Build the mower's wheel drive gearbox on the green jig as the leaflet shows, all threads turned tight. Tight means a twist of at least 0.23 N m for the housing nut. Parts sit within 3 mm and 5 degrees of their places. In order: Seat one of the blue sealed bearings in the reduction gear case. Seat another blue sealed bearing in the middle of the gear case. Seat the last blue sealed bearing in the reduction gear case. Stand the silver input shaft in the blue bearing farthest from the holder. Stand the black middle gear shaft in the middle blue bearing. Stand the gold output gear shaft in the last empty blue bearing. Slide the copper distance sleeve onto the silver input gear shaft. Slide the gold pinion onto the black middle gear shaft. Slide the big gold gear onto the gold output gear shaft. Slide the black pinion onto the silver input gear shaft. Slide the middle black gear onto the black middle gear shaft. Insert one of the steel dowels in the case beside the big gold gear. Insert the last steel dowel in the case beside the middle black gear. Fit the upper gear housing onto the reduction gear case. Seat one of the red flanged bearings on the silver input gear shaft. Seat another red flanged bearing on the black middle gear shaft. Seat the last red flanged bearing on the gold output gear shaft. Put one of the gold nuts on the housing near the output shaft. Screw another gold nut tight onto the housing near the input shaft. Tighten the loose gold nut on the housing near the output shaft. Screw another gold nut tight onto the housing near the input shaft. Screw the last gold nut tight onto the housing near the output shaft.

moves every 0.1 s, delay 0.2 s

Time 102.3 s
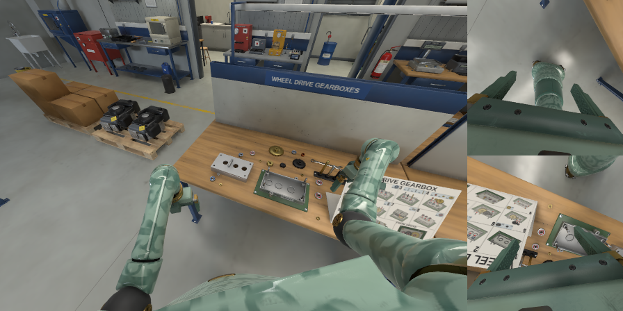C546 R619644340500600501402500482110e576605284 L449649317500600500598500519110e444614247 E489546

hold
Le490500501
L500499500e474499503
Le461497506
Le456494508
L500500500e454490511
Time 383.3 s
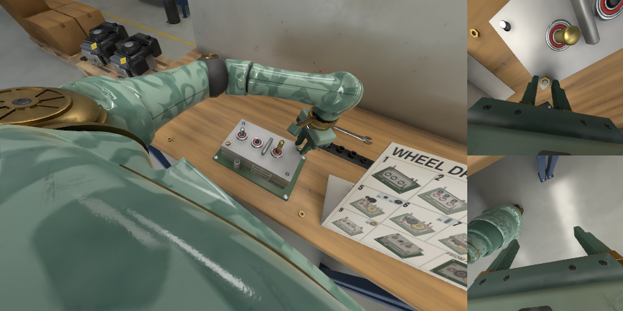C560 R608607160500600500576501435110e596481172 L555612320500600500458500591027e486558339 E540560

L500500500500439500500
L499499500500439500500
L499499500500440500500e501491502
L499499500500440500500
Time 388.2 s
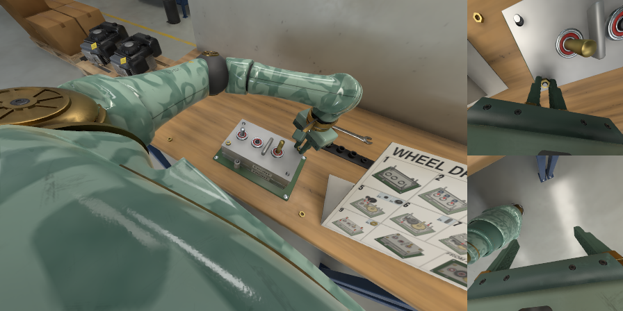C560 R608606160500600500576501435110e596481172 L554613320499600500467500594016e486558339 E540560

L503498501500561499500
L503498501500548499500
L503498501499526499500
hold
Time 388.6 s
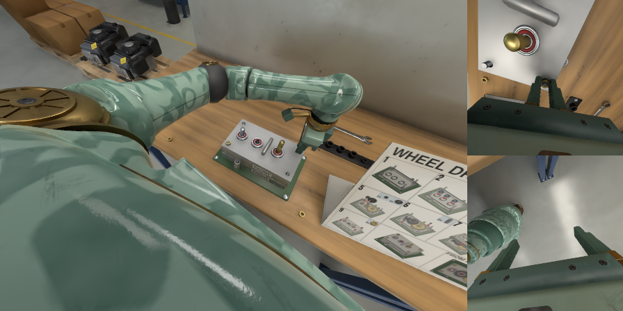C560 R608606160500600500576501435110e596481172 L554613320499600500550500586016e486563338 E540560

hold
hold
L503498501500500499511
hold
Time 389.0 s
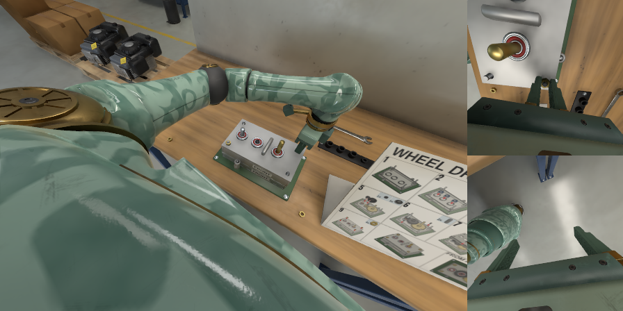C560 R608606160500600500576501435110e596481172 L554613320499600500561501579016e486564337 E540560

hold
hold
L499499499500487499500
L499500499500465499500e499497501
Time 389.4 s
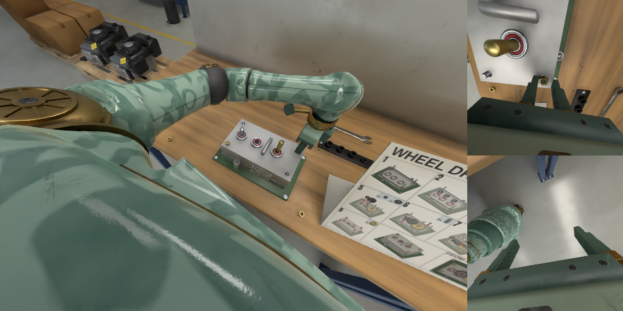C560 R608607160499600500576501435110e596481172 L555613320500600500561500579027e486564337 E540560

L500500500500449500500
L500500500500443500500
L500499500500442500500
L499499500500442500500
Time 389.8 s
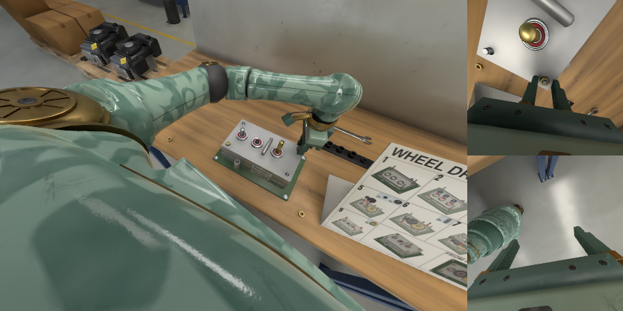C560 R608607160499600500576501435110e596481172 L555613320500600500513500599027e485563338 E540560

L499499500500442500500
L499500500500441500500
L499500500500442500500
L500499500500442500500
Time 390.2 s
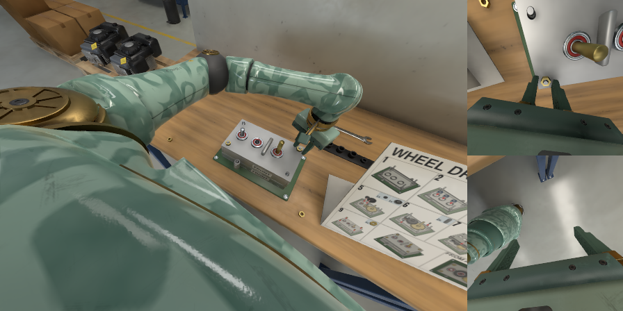C560 R608607160499600500576501435110e596481172 L555613320500600500435500576027e486558339 E540560

L500499499500442500500
L500499499500441500500
L499500500500441500500
L499500500500442500500e500492502
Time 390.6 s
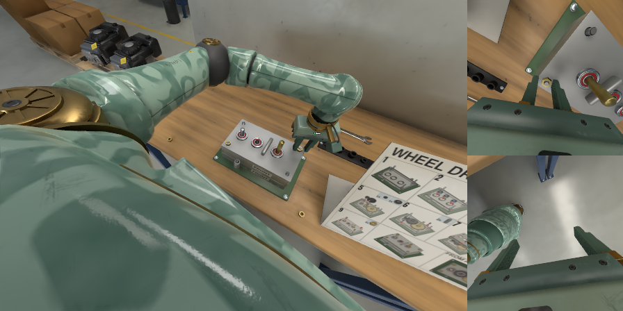C560 R608607160499600500576501435110e596481172 L555613320500600500400500503027e487553340 E540560

L499500500500442500500
L500500500500442500500
L500499500500442500500
L499499500500442500500
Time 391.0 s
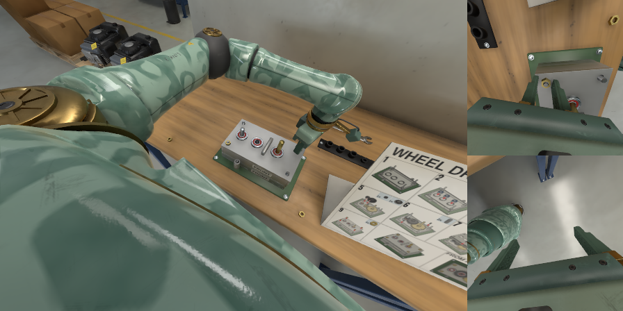C560 R608606160500600500576501435110e596481172 L555613320500600500431500427027e487548341 E540560

L499499500500441500500
L500499500500441500500
L500500499500454500500
L500500499500477500500
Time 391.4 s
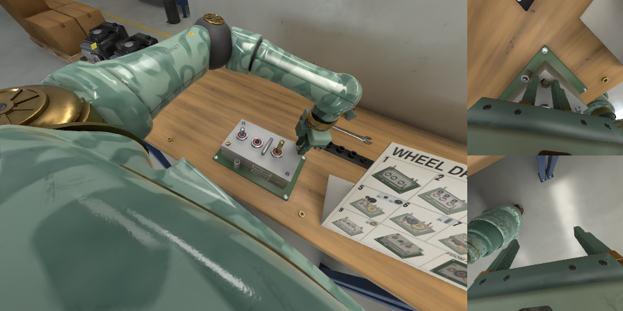C560 R608607160500600500576501435110e596481172 L555613320500600500508500400027e488543341 E540560

hold
hold
L499499500500500499473
hold
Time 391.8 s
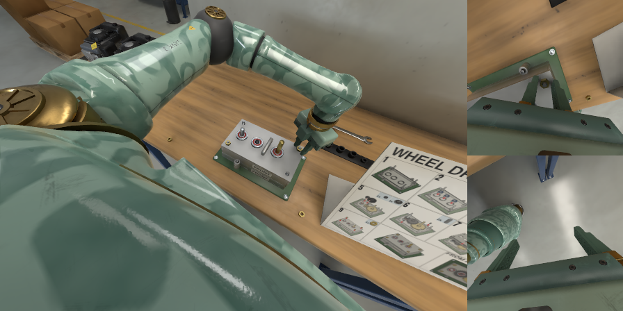C560 R608607160499600500576501435110e596481172 L555613320500600500538500408027e489540341 E540560

hold
hold
L500500500500505500500
L500500500500524500500
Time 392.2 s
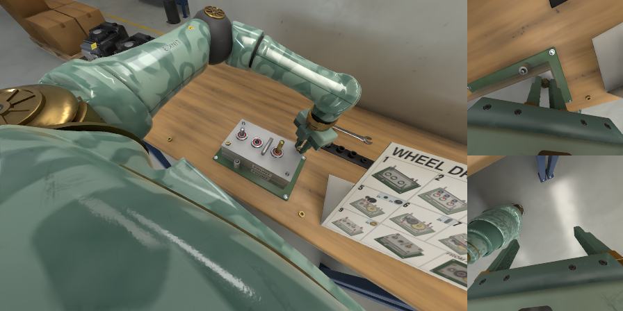C560 R608607160499600500576501435110e596481172 L555613320501600500539500408016e488540341 E540560

L500500500500546500500
L500500500500557500500
L500500500500560500500
L500499501500560500500
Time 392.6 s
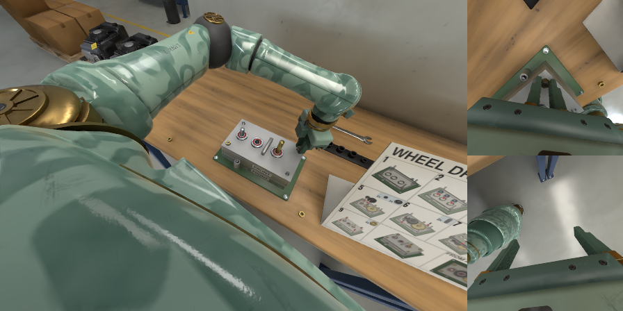C560 R608607160499600500576501435110e596481172 L555613320500600500496500400016e488542341 E540560

L500499501500560500500
L500499502500560500500
L501499502500560500500
L501499502500559500500
